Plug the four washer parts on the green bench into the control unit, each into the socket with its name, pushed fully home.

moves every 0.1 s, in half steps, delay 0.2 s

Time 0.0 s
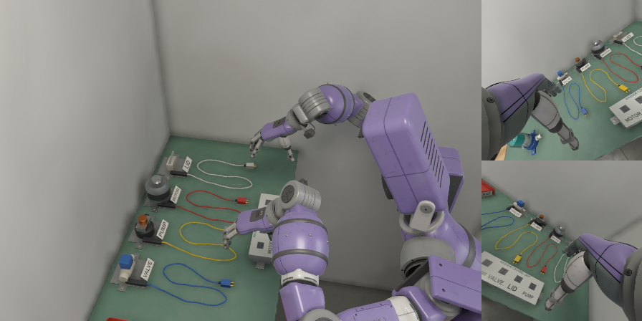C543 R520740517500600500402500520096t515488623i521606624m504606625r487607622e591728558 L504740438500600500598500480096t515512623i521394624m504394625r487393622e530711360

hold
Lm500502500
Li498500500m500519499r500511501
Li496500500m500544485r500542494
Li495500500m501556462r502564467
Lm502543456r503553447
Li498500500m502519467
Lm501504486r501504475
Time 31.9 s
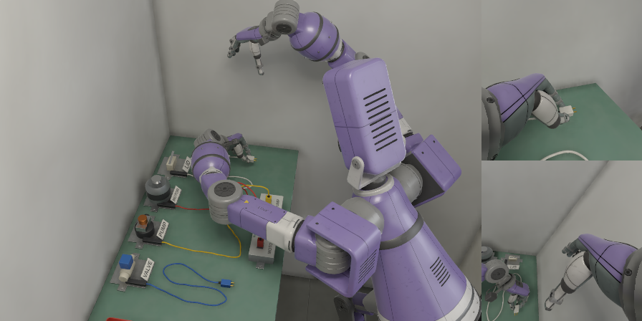C543 R500688563493599509425488565096t515488623i521606624m504606625r487607622e580689551 L502782564550586500484509402004t515468624i516441625m507456566r490459558e486739470

L519404425544544534500e462466415
L521420415544544534500m500499499r500499499
L521438405544544534500
L522454396546544535500
L524474393544544534500e484516395
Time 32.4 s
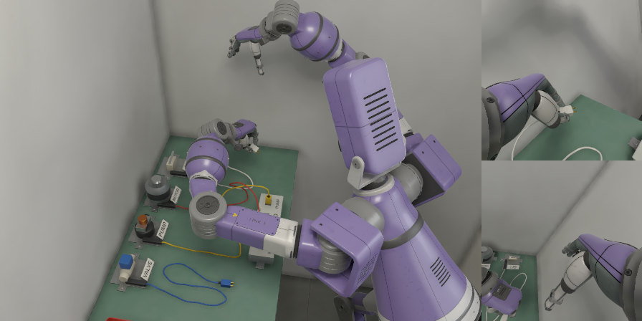C543 R500688563493599509425488565096t515488623i521606624m504606625r487607622e580689551 L506757548525594522444533424004t515468624i516441626m507456563r490457556e476729450

L523490390544544534500e491522394
L522506392544546534500e499530395
L520522398544544534500e507538397
L517538403544546534500e514538400
L517554409544546534500e522538403
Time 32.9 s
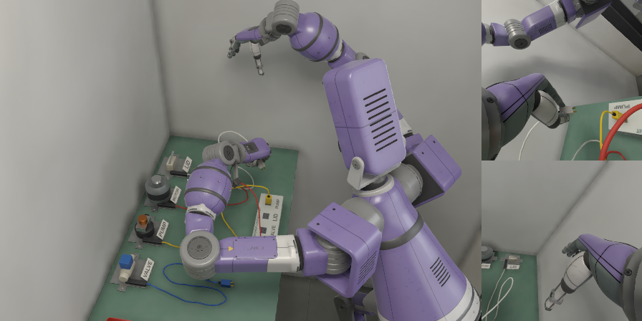C543 R500688563493599510425488565096t515488623i521606624m504606625r487607622e580690551 L511752522510584553411532466005t515468624i516441626m507455563r490457555e473733423

L513572423544546534500e525534415
L510582437542542533500
L506584455531532524500t504464483i507536480
L504578471520520515500
L502562486
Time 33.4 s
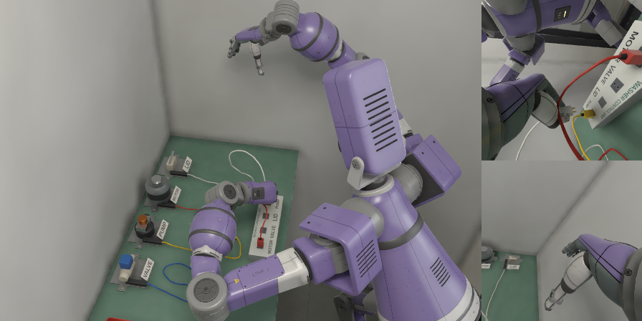C543 R500688563493599510425488565096t515488623i521606624m504606625r487607622e580690551 L515768502512562578401506510005t515468624i516441626m507455563r490457555e478742399

L501544494
L501522498
hold
L500502500
hold
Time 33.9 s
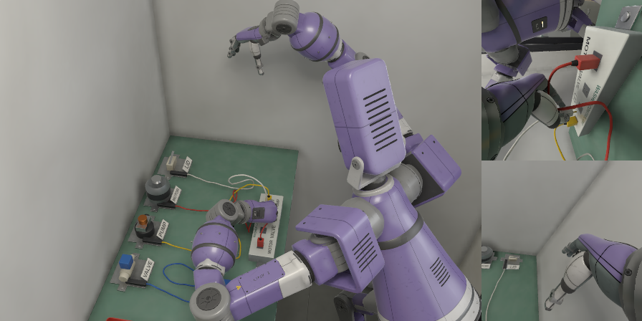C543 R500688563493599510425488565096t515488623i521606624m504606625r487607622e580689551 L516779500514558580401502516005t515468624i516441626m507455563r490457555e481746395

L500500500
hold
L500502500
L501504498
L501506498
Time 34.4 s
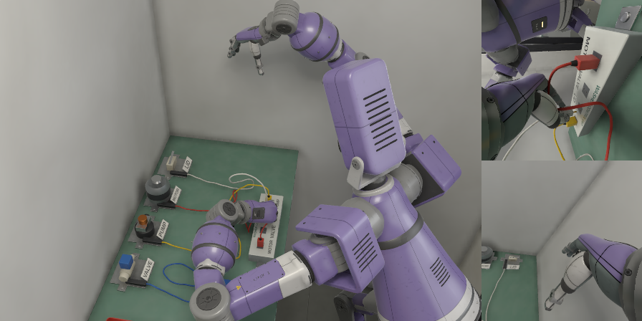C543 R500688563493599510425488565096t515488623i521606624m504606625r487607622e580689551 L516779500514558580401502516005t515468624i516441626m507455563r490457555e481746395

L501506498
L501506498
L501508498
L500508500
L500508500
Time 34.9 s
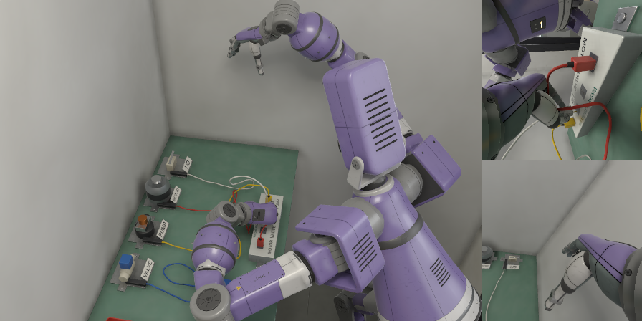C543 R500688563493599510425488565096t515488623i521606624m504606625r487607622e580689551 L516781499514558580401502516005t515468624i516441626m507455563r490457555e481747394

hold
hold
hold
L497506501499502497500
L492510503500502496500
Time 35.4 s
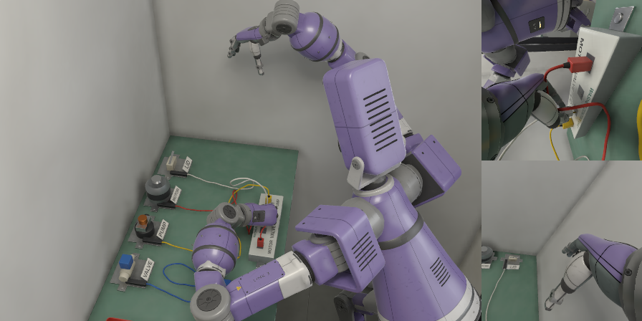C543 R500688563493599510425488565096t515488623i521606624m504606625r487607622e580689551 L516782499514558580401502516005t514468624i516441626m507455563r490457555e481747394

L490514504498502495500
L487516505
L489520506
L490524504500500500500
L492524503
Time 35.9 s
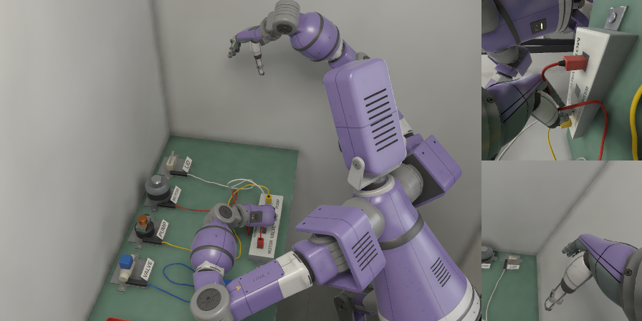C543 R500688563493599510425488565096t515488623i521606624m504606625r487607622e580689551 L515783499518558580402505518004t513466624i515439626m507455563r490457555e481748396

L494522504
hold
Li508540479
hold
hold
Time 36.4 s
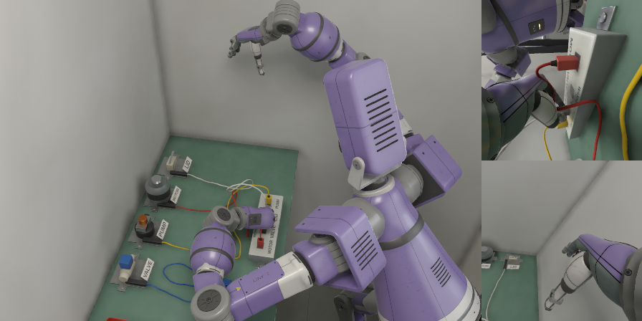C543 R500688563493599510425488565096t515488623i521606624m504606625r487607622e580689551 L515786499518557580402506519003t510464623i515437626m507455563r490457555e481749396

hold
L499506502t509470486i508538480r500500501e497492501
L503498499t506485495i504523491m500501504r500501504
L503498499t505507501i501498498r500502508
L502498496t504518501i500485499m500501509r500501507
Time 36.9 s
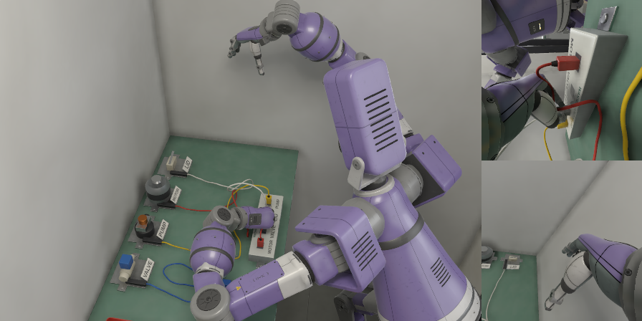C543 R500688563493599510425488565096t515488623i521606624m504606625r487607622e580690551 L515785499518558580402505518003t511465623i515438626m507455563r490457556e481749395

L497482488t504519501i500483499m500500505r500501506
L491460475498498499500t501516501i499485500r500501504
L483438458488490493500t500506500i500495500m499500504
L476424444477480484500t500501500i500500501
L465420435464470476500t500498500
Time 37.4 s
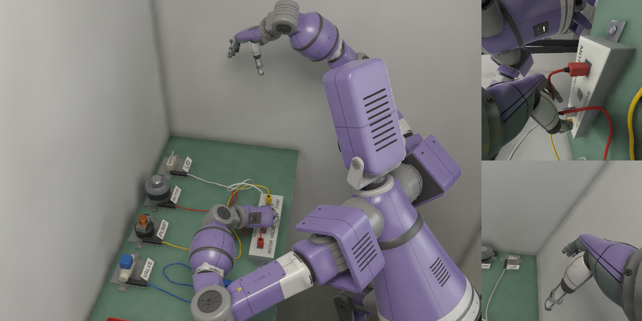C543 R500688563493599510425488565096t515488623i521606624m504606625r487607622e580689551 L514780495517559579402506517031t515485624i515421625m507456571r490460565e482746393

L456426429456464470500m500500502
L448436428452460469500t500499500i500501500
L444448428453460467500m500499500
L441464429453460467500m500500499
L436476430452460469500m500500499
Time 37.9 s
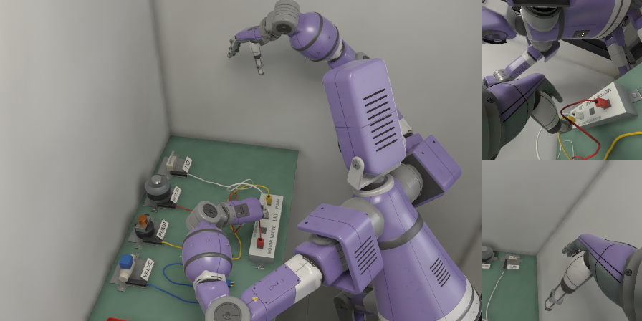C543 R500688563493599510425488565096t515488623i521606624m504606625r487607622e580689551 L503762477512580559406528481029t515484624i515422626m506457575r490460566e490733378

L433488432451460468500
L434500435451460468500
L438514441452460469500
L437524445452458469500
L442538452452460469500
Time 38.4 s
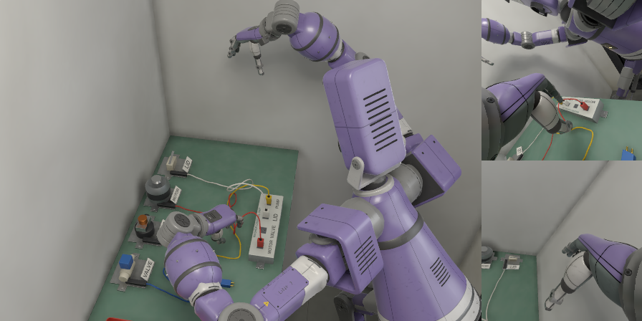C543 R500688563493599510425488565096t515488623i521606624m504606625r487607622e580689551 L488758458523593528431535437029t515483624i515423626m506457574r490460566e496728371

L446550458452462469500
L456562466452462471500
L462570471452462471500
L474570480459466474500
L483564488467472480500
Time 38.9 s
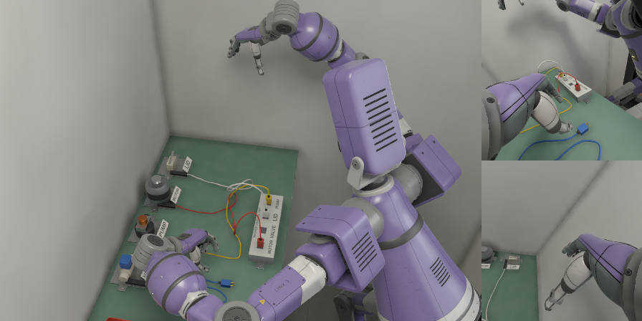C543 R500688563493599510425488565096t515488623i521606624m504606625r487607622e580689551 L475770446544590500467516407029t515483624i515423626m506457574r490460566e494729373

L493550497481484490500
L498536499
L498520499
L500506500500500500500
hold
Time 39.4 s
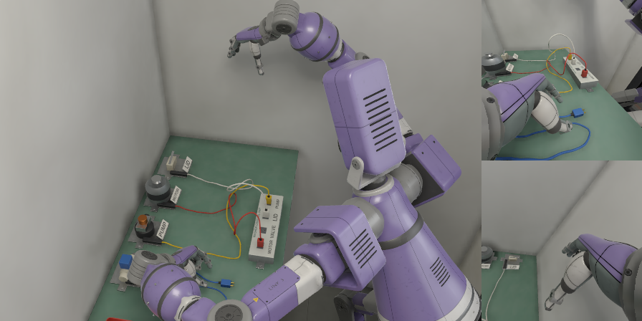C543 R500688563493599510425488565096t515488623i521606624m504606625r487607622e580689551 L472783443557582491484500401029t515483624i515423626m506457574r490460566e492733376

hold
L512504503t500498500i500504500
L528512505t500495500i500506500
L543522507499498502500i500506500
L547532507t500496500i500506499
